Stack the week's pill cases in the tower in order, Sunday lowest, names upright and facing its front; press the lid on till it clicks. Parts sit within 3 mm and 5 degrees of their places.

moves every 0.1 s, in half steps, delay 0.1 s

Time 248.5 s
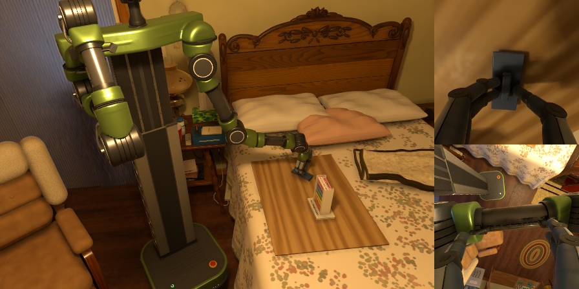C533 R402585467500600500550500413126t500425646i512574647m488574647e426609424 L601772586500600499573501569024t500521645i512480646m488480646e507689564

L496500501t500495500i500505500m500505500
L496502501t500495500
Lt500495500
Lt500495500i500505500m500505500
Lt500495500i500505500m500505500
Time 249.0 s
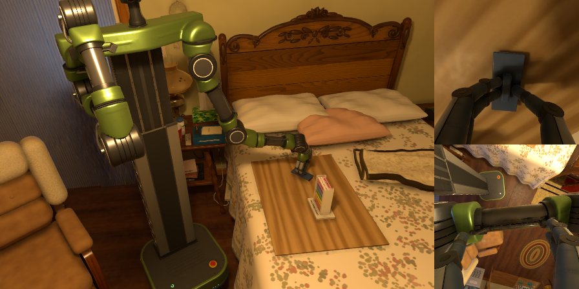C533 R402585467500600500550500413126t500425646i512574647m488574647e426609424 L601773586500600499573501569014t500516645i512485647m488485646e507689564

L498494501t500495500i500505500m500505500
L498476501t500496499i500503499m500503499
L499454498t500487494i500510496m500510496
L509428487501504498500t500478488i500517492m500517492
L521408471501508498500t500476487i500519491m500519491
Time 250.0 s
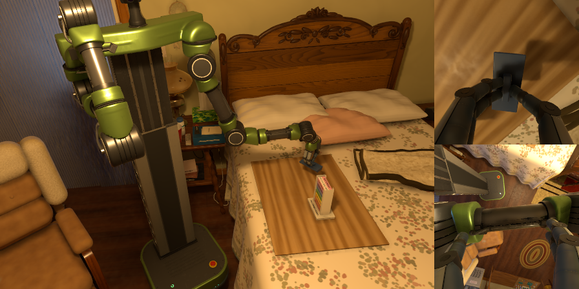C533 R402585466500600500550500413126t500425646i512574647m488574647e426609424 L611744573503600501582497557008t500512644i512487647m488487647e508689561

L549358401498530494500
L539362391500534494500
L528374380498536494500
L506406361499540498500
L484444349501544502500
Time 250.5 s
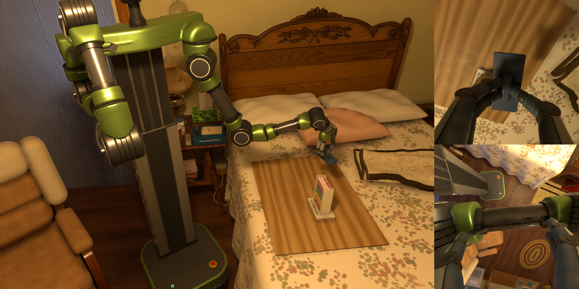C533 R402585467500600500550500413126t500425646i512574647m488574647e425609424 L619718550507600499593494536008t500512644i512487647m488487647e516685555

L463492348502544506500
L450528360503540510500
L446546384501532510500
L452548412500526508500
L466534445500516506500
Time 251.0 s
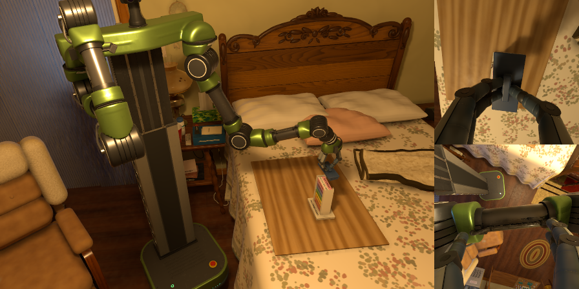C533 R401585466500600500550500413126t500425646i512574647m488574647e426609424 L610722522501600500599499511008t500512644i512487647m488487647e512686548

hold
hold
hold
hold
hold
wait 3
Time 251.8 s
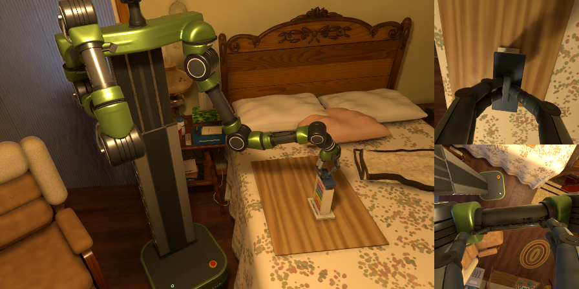C533 R401585466500600500550500413126t500425646i512574647m488574647e426609424 L608724519499600500600501507008t500512644i512487647m488487647e511686547

L498500501501502502500
L501502502500502506500t500479489i500521490m500521490
L502504501498502509500
L502506501499500511500
L500510500
L498514501
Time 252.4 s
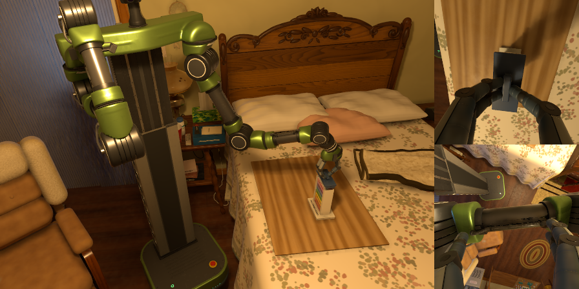C533 R402585466500600500550500413126t500425646i512574647m488574647e426609424 L609726519494600500600506506008t500512644i512487646m488487646e514685546

L498516501
L498516501
L496516501
L496514501
hold
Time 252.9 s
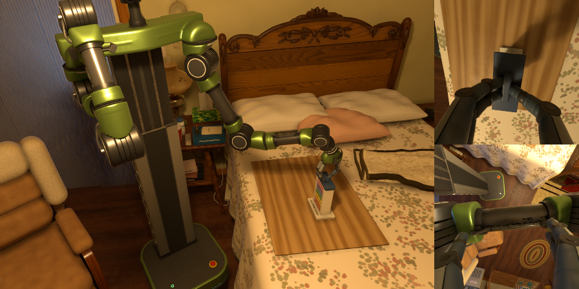C533 R401585467500600500550500413126t500425646i512574647m488574647e426609424 L609729519493600500600507506008t500512644i512487646m488487646e514685546

L498504501
hold
hold
hold
L499504502
L499512502
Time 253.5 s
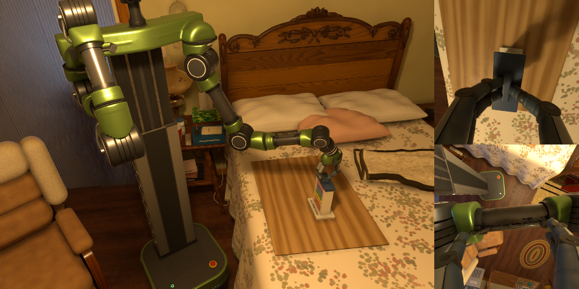C533 R401585466500600500550500413126t500425646i512574647m488574647e426609424 L609730519493600500600507506008t500512644i512487646m488487646e514685546

L498516501
L496520501
hold
hold
L499510502
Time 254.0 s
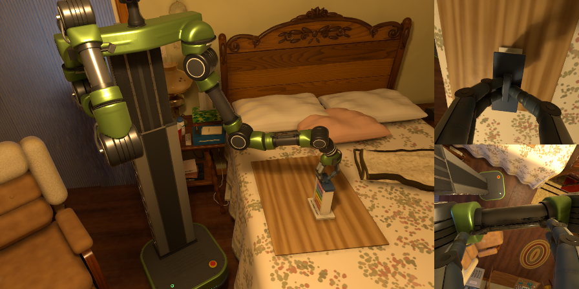C533 R401585467500600500550500413126t500425646i512574647m488574647e426609424 L609731519494600499600506507007t500512644i512487646m488487646e514685546

L499502502t500480491
L499496502
L499490502
L499490502
hold
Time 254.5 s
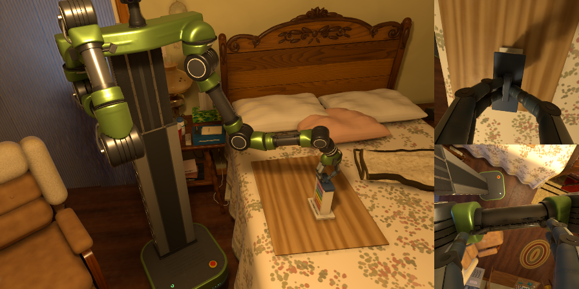C533 R402585466500600500550500413126t500425646i512574647m488574647e426609424 L609731519493600500600507506008t500512645i512487646m488487646e514685546

hold
hold
L498490501t500489496i500511496m500511496
L498488501t500499500i500500501m500500501
L498486501t500501500i500498500m500498500
L498482501t500502499i500498499m500498499
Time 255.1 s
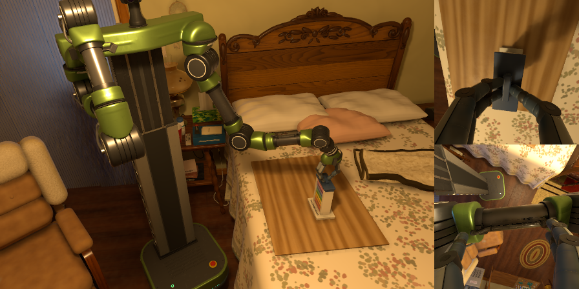C533 R402585466500600500550500413126t500425646i512574647m488574647e426608424 L609730519493600500600507506011t500514645i512485648m488485648e514685546

L498468501t500504500i500497499m500497499
L498452501t500508500i500493499m500493499
L502432499499500498500t500516501i500485500m500485500
L503418497499496496500t500523500i500478500m500478500
L502418493496490493500t500519500i500481500m500481500
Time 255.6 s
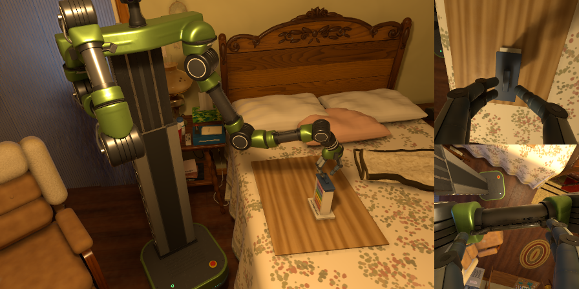C533 R402585466500600500550500413126t500425646i512574647m488574647e426609424 L609721519494600499600506507032t500525645i512476647m488476647e515685546

L497430490495484491500t500512500
L494454493
L495476497497492497500t500502500
L496490499
hold
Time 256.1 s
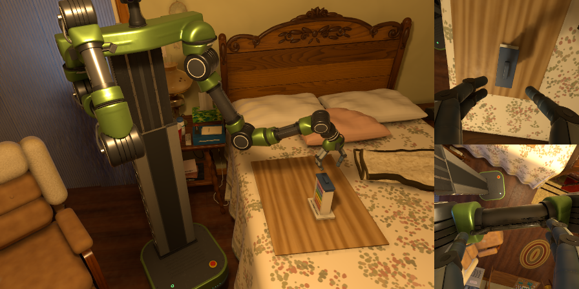C533 R401585466500600500550500413126t500425646i512574647m488574647e426609424 L609710517499600496599502514063t500541645i512460646m488460646e516684545

hold
hold
hold
hold
hold
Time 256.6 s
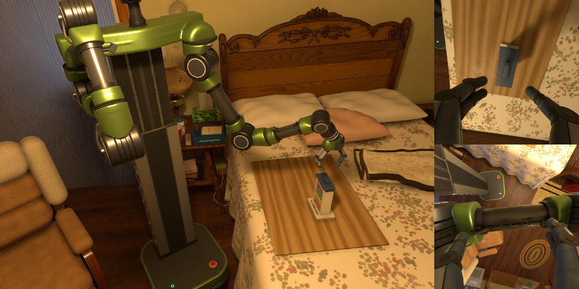C533 R401585466500600500550500413126t500425646i512574647m488574647e426609424 L609710517498600496599502514063t500541645i512460646m488460646e516684545

hold
hold
